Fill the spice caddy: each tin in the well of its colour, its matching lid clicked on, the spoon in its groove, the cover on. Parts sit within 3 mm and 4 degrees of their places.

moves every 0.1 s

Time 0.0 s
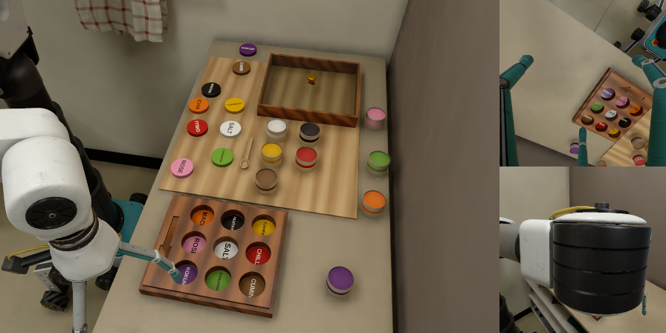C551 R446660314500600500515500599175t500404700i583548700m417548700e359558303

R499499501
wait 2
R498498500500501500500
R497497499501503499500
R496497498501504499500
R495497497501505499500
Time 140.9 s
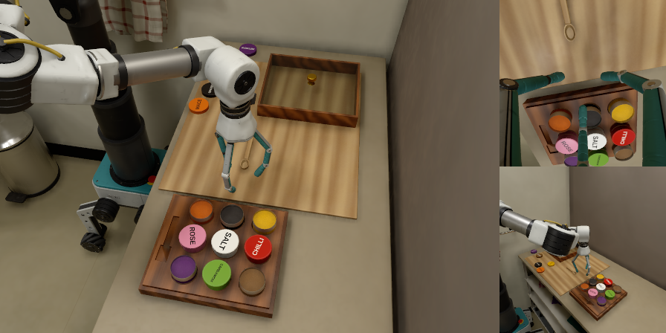C551 R491695406502600497565497424069t500459699i535520700m464521700e409594374

R483499570501480501500e513508507
R482500569501480501500e516508508
R482500570501479501500
R483499569501479500500
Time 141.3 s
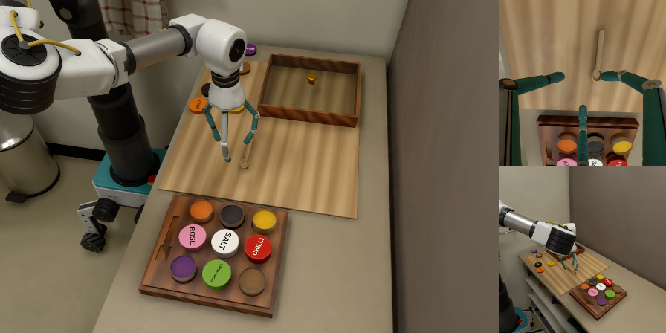C551 R485695429501600498582498442069t500459699i535520700m464521700e415598377

R483498570501479500500
R483499570500479500500
R482499570500480501500e530515522
R482500570500480501500e532514525
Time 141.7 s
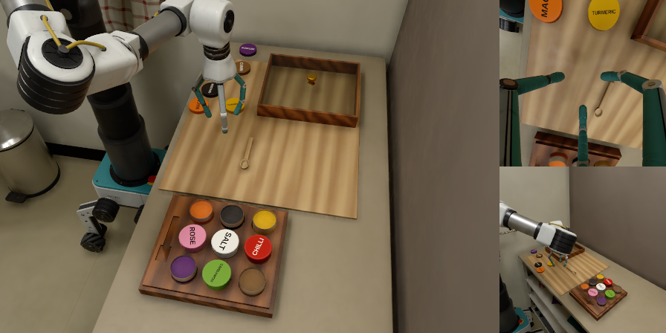C551 R479695453501600499593498464069t500459699i535520700m464521700e424604383

R483500569500481501500
R482500569501482501500
R482502569501483501500
R482504568501484500500
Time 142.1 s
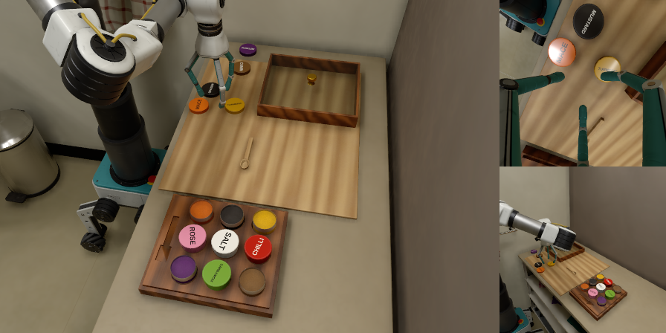C551 R473696477500600499599499486069t500459699i535520700m464521700e436610395

R484509564500485500500e529519541
R486513556500488500500e524517539
R489519544500490500500
R492524529500493500500
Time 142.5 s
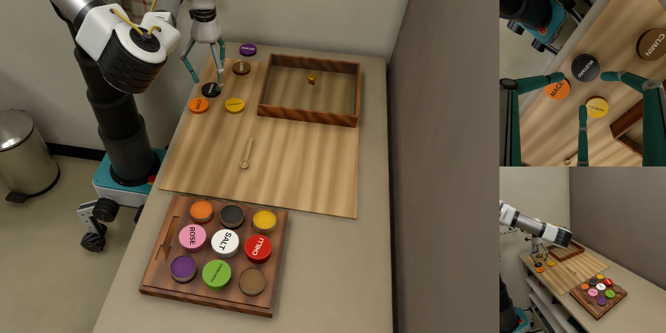C551 R468700497500600499600500501069t500459699i535520700m464521700e446616410

R495521515501495500500
R498513506
hold
hold
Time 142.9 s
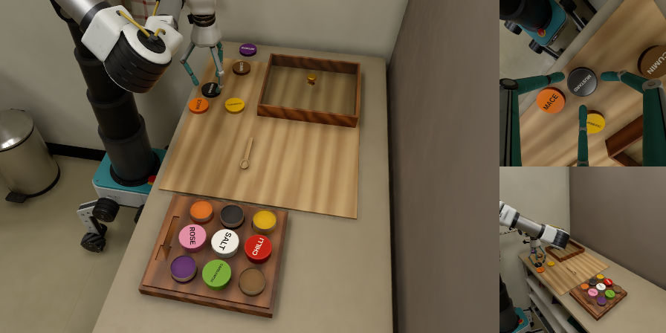C551 R467706500500600500600500506069t500459699i535520700m464521700e446620413

hold
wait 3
R499500500
hold
hold
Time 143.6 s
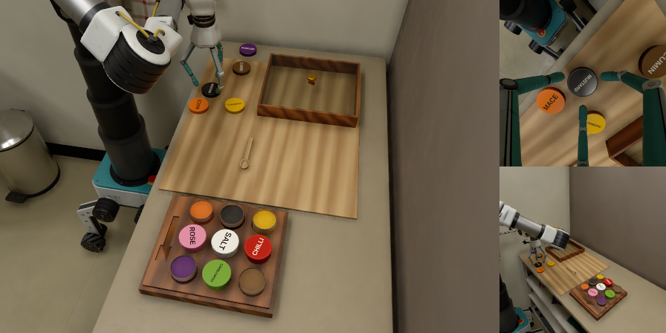C551 R467706500500600500600500506069t500459699i535520700m464521700e445620413

hold
hold
R500506502
R500513502
R499517502
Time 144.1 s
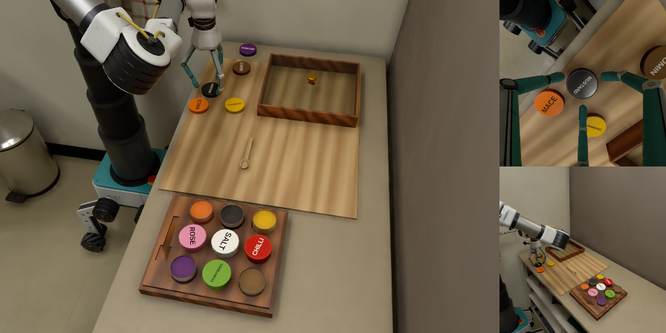C551 R467708500500600500600500506069t500459699i535520700m464521700e445621413

R499515501
R499510501
hold
hold
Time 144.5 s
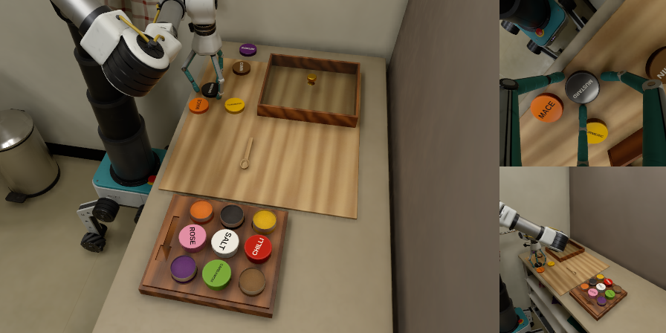C551 R467712500500600500600500506069t500459699i535520700m464521700e444623414

Rt500502500i497499500m502498500
Rt500508500i493496500m507495500
R500500501t500504500i494497499m506496499
Rt500520496i475485493m526485493
Rt500538488i454473481m546474481
